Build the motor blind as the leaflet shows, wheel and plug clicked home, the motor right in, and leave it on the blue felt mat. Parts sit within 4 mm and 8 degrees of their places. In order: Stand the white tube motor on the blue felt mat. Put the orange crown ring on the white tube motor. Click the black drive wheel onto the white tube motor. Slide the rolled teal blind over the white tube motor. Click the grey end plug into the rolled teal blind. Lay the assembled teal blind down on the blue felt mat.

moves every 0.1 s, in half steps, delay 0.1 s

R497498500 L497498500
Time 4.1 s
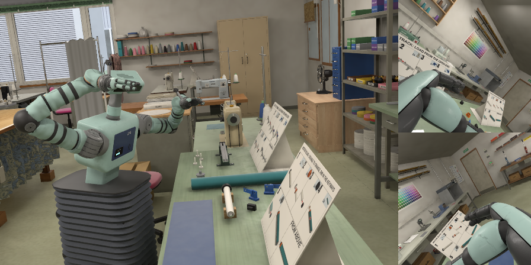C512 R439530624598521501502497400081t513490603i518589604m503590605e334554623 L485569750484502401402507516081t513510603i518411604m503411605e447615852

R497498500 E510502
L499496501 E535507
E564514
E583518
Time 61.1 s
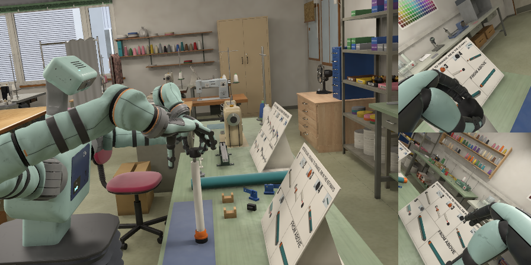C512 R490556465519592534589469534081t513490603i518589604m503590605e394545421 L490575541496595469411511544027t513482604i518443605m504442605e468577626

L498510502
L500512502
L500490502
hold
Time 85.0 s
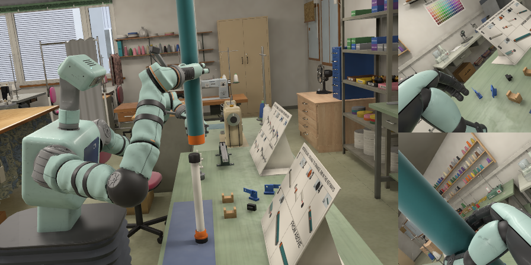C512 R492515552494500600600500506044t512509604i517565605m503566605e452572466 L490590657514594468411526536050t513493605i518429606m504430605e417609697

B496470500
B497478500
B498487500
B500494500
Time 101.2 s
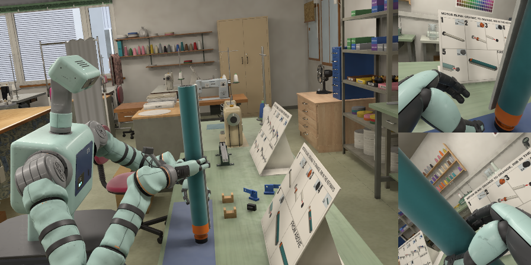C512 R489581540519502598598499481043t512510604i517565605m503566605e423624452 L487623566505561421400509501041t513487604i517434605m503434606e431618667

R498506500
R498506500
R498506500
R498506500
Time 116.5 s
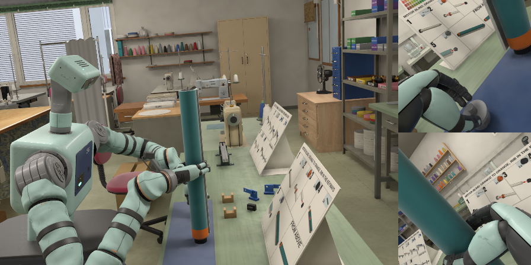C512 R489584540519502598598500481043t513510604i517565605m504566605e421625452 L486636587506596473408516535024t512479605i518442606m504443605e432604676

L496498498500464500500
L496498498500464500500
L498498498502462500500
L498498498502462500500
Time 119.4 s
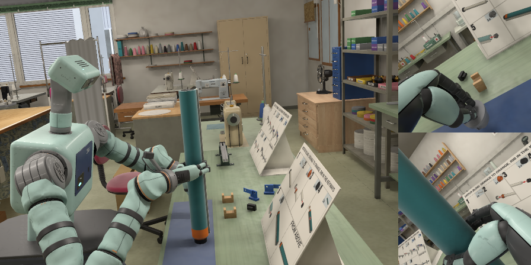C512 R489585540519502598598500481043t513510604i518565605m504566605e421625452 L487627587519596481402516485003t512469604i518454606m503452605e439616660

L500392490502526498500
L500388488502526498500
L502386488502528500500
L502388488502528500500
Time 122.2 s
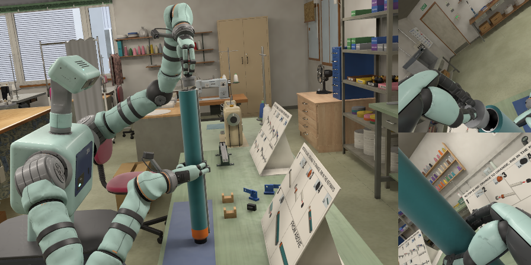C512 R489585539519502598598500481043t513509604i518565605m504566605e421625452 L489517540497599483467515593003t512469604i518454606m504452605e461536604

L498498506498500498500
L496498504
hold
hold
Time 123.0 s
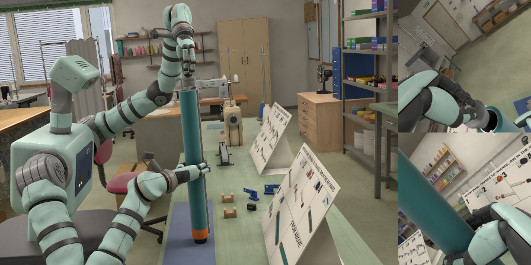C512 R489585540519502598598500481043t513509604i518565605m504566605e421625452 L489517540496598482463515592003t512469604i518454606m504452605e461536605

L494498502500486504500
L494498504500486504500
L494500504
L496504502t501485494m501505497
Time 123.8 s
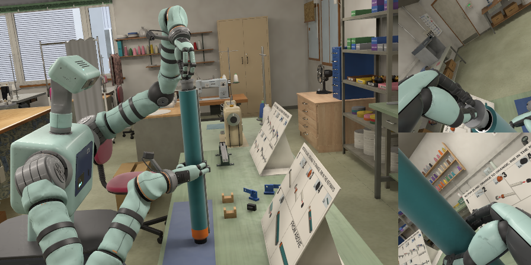C512 R489585540519502598598500481043t513509604i518565605m504566605e421625452 L488519540495598482453513587003t513469604i518454606m504452604e462538607

L498508504
L498508504
L498508502
L498508502
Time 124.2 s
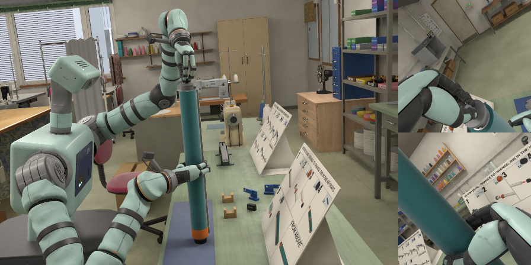C512 R489585540519502598598500481043t513510604i518565605m504566605e421625452 L488521540495598482453513587003t513469604i518454606m504452604e463540608

L496508502
L496508502
L498508504e506514494
L498508504
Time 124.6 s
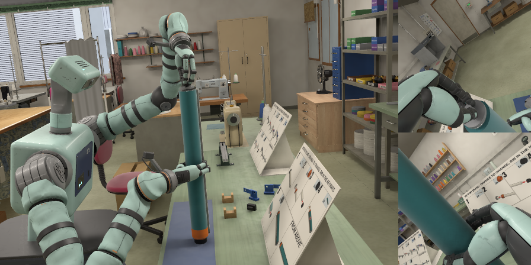C512 R489585540519502598598500481043t513510604i518565605m504566605e421625452 L487524540495598482453513587003t513469604i518454606m504452604e464542609

L498508502
L498510502
hold
R498496502 L500496502
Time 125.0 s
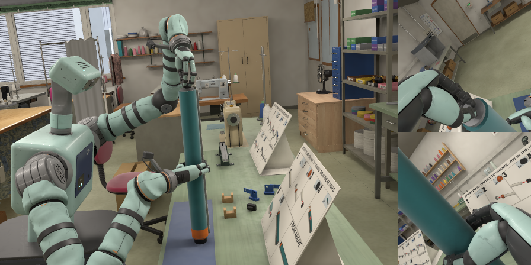C512 R489584540519502598598500481043t513510604i518565605m504566605e422626452 L487525540495598482453514587001t513467604i518456605m504451604e465544609

hold
hold
L496498502
hold
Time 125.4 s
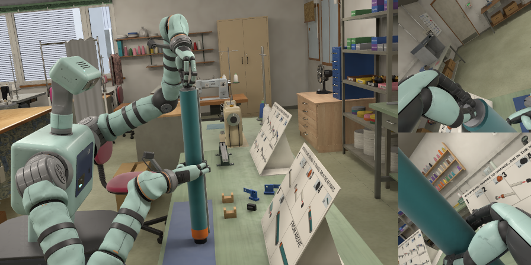C512 R489584540519502598598500481043t513510604i518565605m504566605e422626452 L488525540495598482453513587001t513468604i518456605m504451604e465543608

hold
L498500502t501489496i499507497
Lt500495499i500503499m500503499
Lt500501500i500499500m500499500
Lt500501500i500499500
Lt500501500i500498500m500498500
Lt500502500i500498500m500497500
Lt500505500i500495500m500495500
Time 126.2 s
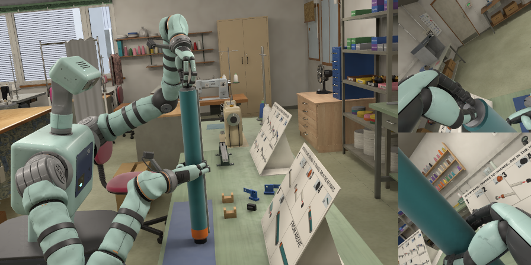C512 R489584540519502598598500481043t513510604i518565605m504566605e422626452 L488525540495598482453513587005t512469604i519453606m503449604e465544609

Lt500513500i500487499m500489500
Lt501519500i499482499m500488501
L496500502t500520500i499487500m500492501
Lt500518500i499494500m500498500
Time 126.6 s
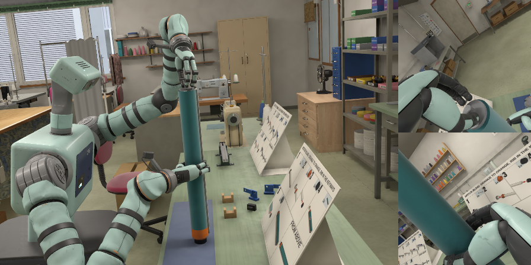C512 R489584540519502598598500481043t513509604i518565605m504566605e422626452 L488525540495598482453513587026t513477603i518439605m503438605e465544608

Lt500516500
L500494502i500501500
L500476504t500512501
L496462514498496498500t500499501
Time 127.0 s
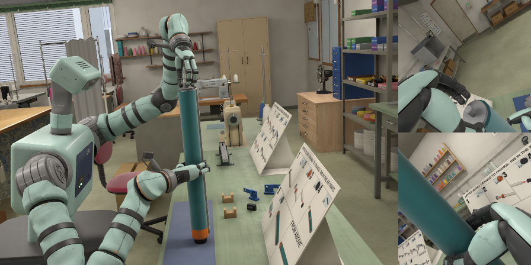C512 R489584540519502598598500481043t513509604i518565605m504566605e422626452 L488524540495598482453513587042t513492603i518437605m503438605e465543608

L494460536496490498500t500492501
L494468564496484498500t500490501
L496484592494476496500
L497494606494472496500e504518588
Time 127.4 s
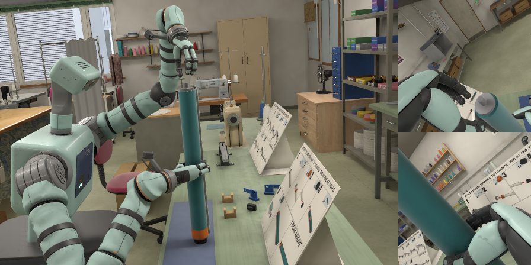C512 R489584539519502598598500481043t513509604i518565605m504566605e422626452 L488517550498598479445516582036t513487604i518437605m503438605e463538614

L497498608494472498500e498522588
L497500606494472498500
L497500606494472498500
R498496512494500500500 L497502608494472498500
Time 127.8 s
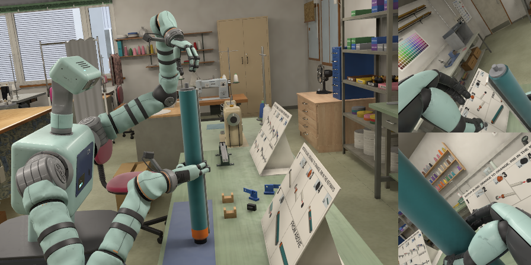C512 R489584540519502598598500481043t513509604i518565605m504566605e422626452 L488517573506596474429522567034t513484605i518437605m503438605e463542635

R500496538484502500500 L497506608496472498500e474524578
R502496562474504498500 L499508608496472498500
R502500574468506498500 L501508608494472498500
R500504578464506498500 L501508606494472498500
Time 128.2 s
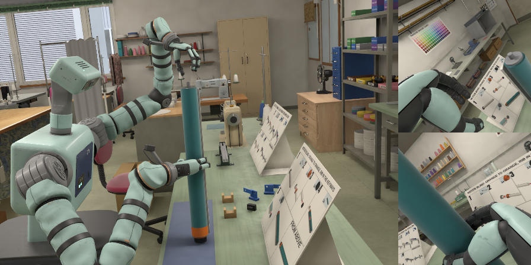C512 R489585549521516596598497479043t514509604i518565605m504566605e430624457 L489519596514595472417527549034t513484605i518437605m503438605e456547654

R498508576462504500500 L499506604496472496500e462526562
R498512572464504500500 L497504594496474496500e466528550
R498518570464506498500 L500504576496480498500
R496522568464506498500 L498502550498486500500
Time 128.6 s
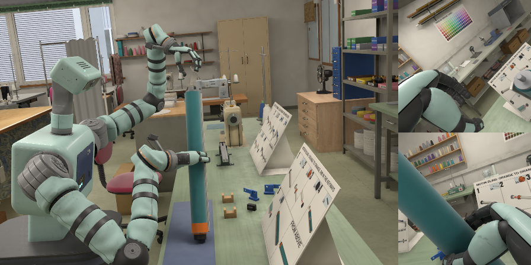C512 R490589566525542587597490477043t514509605i518565605m504565605e447620473 L490521619523593471410531530034t513484605i518437605m503438605e447552668

R496528566464504498500e538476574 L498498520500492500500
R496532562464504496500e530476570
R498536558464504496500e522482570 L498496494
R498540556464504498500e516486570
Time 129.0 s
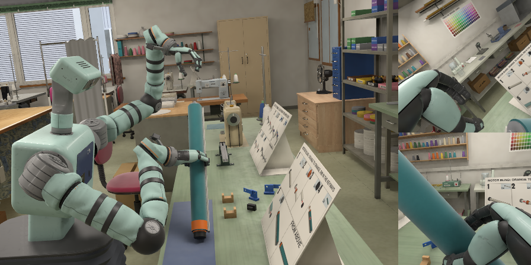C512 R490597581529563571596481477043t513509604i518565605m504565605e456615490 L490521624524593471408531525034t513484605i518437605m503438605e444553672

R496544552464504498500
R496548550464502496500
R496552546464502496500
R496556540464502498500e498488552
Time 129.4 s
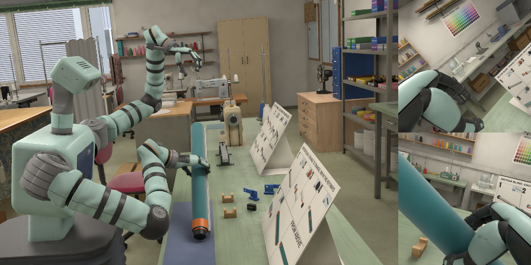C512 R490609593533580550594473481043t513509604i518565605m504565605e458613506 L490521624524593471408531525034t513484605i518437605m503438605e444553672

R498560536464500500500e498486548
R498558528464500500500e496490544
R496554516466500500500
R494544492470498502500
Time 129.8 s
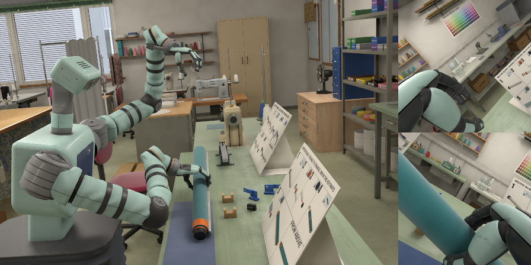C512 R490623600534591526594468489043t513509604i518565605m504566605e457611517 L490521624524593471408531525034t513484605i518437605m503438605e444553672

R492528452476498502500
R492514422484500500500e502520444
R492506406492500500500e502520424
R493504402494500500500e498520416
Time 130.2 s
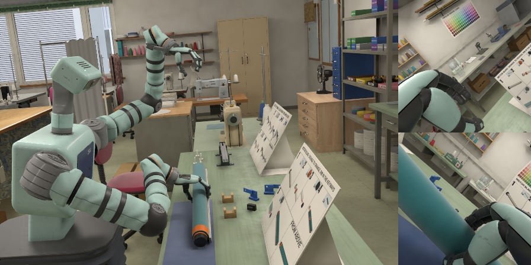C512 R489630588533594511594467494043t513509604i518565605m504566605e455614513 L490521624524593471408531525034t513484605i518437605m503438605e444553672

R495502402e494516414
R493504408496502502500e492512416
R492506418494502502500e490506428
R494510436490500500500
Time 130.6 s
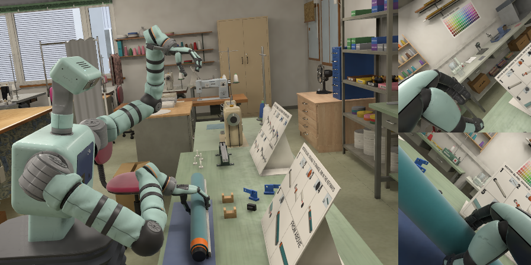C512 R488632568533594508594467495043t513509604i518565605m504566605e454618495 L490521623524593471408531525034t513484605i518437605m503438605e444553672

R496516460488500500500
R498520480488502500500
R498520492490502500500
R496516498492500500500
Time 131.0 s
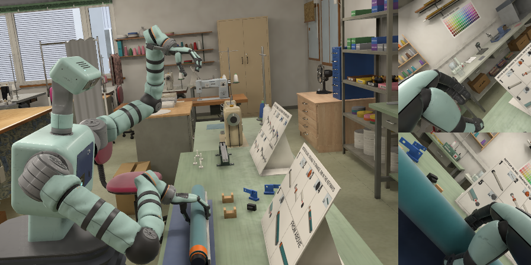C512 R488637560533594500594467498043t513509604i518565605m504566605e452619487 L490521624524593471408531525034t513484605i518437605m503438605e444553672

R496512500494500500500
R498506498496500500500
hold
hold
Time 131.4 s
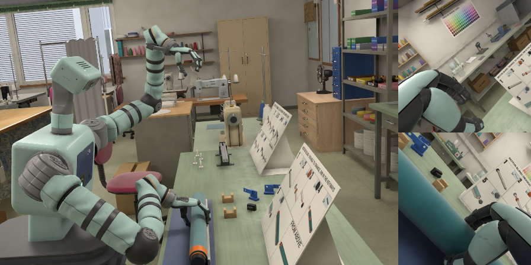C512 R488640560533594497594467499043t513509604i518565605m504566605e451620488 L490521624524593471408531525034t513484605i518437605m503438605e444553672

R498496498
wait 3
L496496496
hold
L496496496
hold
hold
R498500498t501515498i500491499m500495499
Rt500501500i500499500m500499500
Rt500499500i500501500m500501500
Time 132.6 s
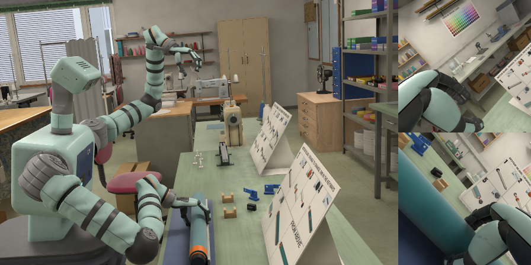C512 R488641560533594497594467499044t513509604i518565605m504566605e452620488 L490521623524593471408531525034t513484605i518437605m503438605e444553672

R498500498t500498500i500501500m500501500
Rt500498500i500502500m500502500
R496496498t500498500i500502500m500502500
R494476498t500494500i500508500m500508500e504494504
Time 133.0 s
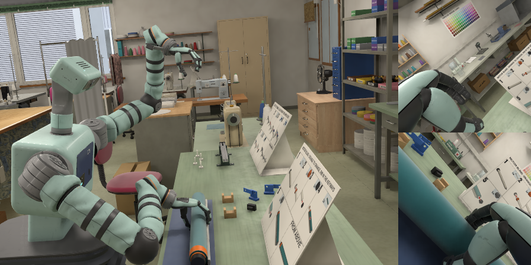C512 R488641560533594496594467499048t513507604i518567605m504568606e451620488 L490521623524593471408531525034t513484605i518437605m503438605e444553672

R492456498t500490500i500512500m500512500e504496510
R488440498t500492500e500504516
R486432492e496510518
R488434474502496502500t500499500e494504496
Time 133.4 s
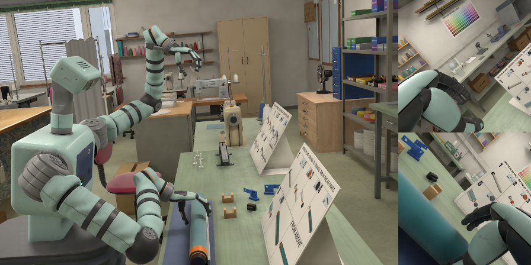C512 R486633560533594497594467499067t513499605i518578606m504578606e451620490 L490521623524593471408531525034t513484605i518437605m503438605e444553672

R492446450504494504500e496494460
R494458422506492504500t500501500e496478416
R497466402508488506500
R499470394508488506500
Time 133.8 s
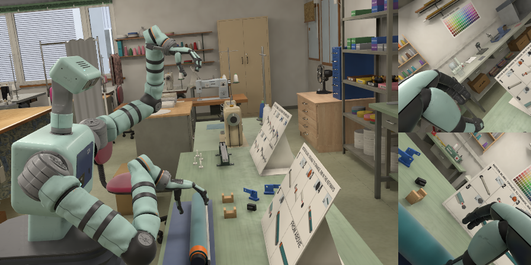C512 R484621550531595501595469503070t513497604i518580605m504580606e450619481 L490521623524593471408531525034t513484605i518437605m503438605e444553672

R499470394508488506500
R497470394510486508500
R497470396510486508500e411472390
R499470396508488506500e400482409
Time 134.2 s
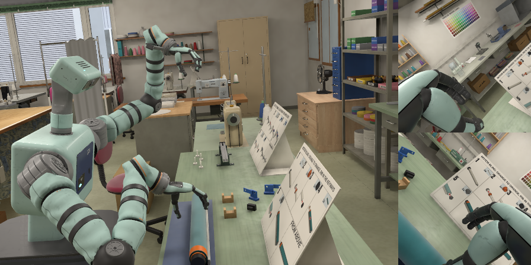C512 R484615527525596511596474511069t513498604i518580605m504580606e439609452 L490521623524593471408531525034t513484605i518437605m503438605e444553672

R499470396508488506500e396472419
R499470396508488506500e398470433
R499472398508488506500e406478451
R498474414508490504500e428488472
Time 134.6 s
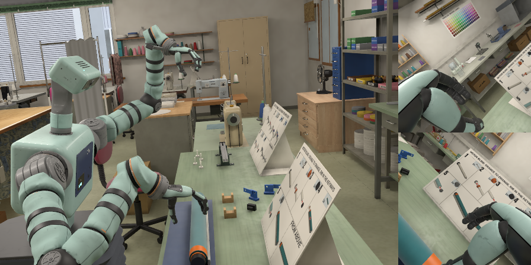C512 R483609504518596520596478519069t513498604i518580605m504580606e416603434 L490521623524593471408531525034t513484605i518437605m503438605e444553672

R498478434506492502500e454494486
R500488464502496502500
hold
hold
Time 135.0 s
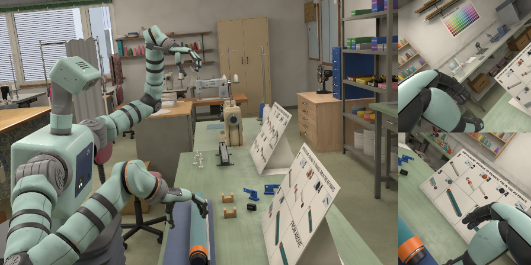C512 R483605490515596526595479524069t513498604i518580605m504580606e405601429 L490521623524593472408531525034t513484605i518437605m503438605e444553672

R496498500500500500500
R496498500
hold
hold
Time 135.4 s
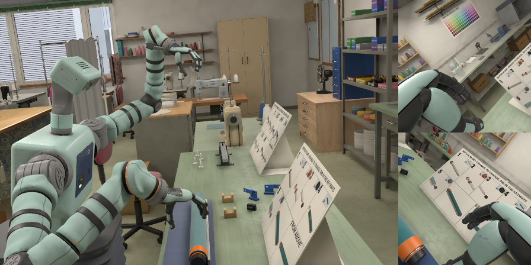C512 R483605490514596525595479524069t513498604i518580605m504580606e404601429 L490521623524593471408531525034t513484605i518437605m503438605e444553672

hold
hold
R500498500
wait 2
R498496500
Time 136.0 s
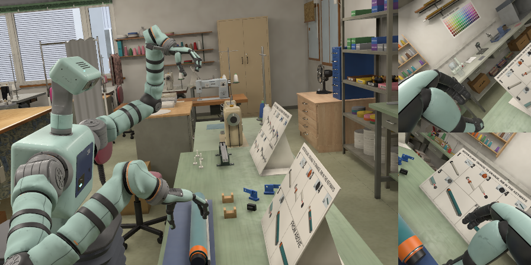C512 R483605490515596525595479524069t513498604i518580605m504580606e405601429 L490521623524593472408531525034t513484605i518437605m503438605e444553672

hold
hold
hold
hold
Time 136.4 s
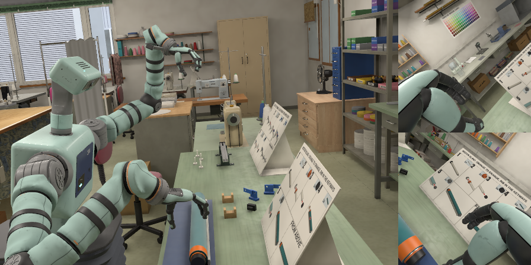C512 R483605490515596525595479524069t513498604i518580605m504580606e405601429 L490521623524593472408531525034t513484605i518437605m503438605e444553672

hold
hold
hold
hold
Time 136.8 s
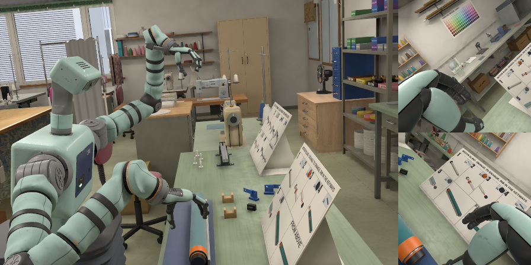C512 R483605490515596525595479524069t513498604i518580605m504580606e405601429 L490521623524593472408531525034t513484605i518437605m503438605e444553672

done
